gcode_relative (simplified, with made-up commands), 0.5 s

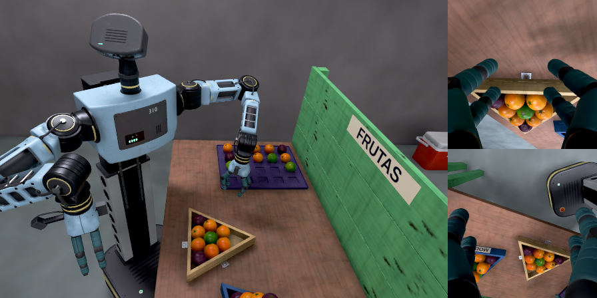R 402 -317 324, 0 0 -100, -96 29 0, 112, tips 19 -66 131, 19 66 131, -19 66 131, -19 -66 131. L 355 253 130, 2 -19 -98, 94 35 -5, 53, tips 19 35 131, 19 -34 131, -19 -35 131, -19 34 131. Base. Camera 891 -398 928, -56 59 -58, 68 73 8

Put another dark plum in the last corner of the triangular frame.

T1 G91 G1 X0.1 Y0.3 Z0.1
T2 G91 G1 X-78.3 Y87.8 Z1.7 A5.0 B3.3 C0.3 S53.5
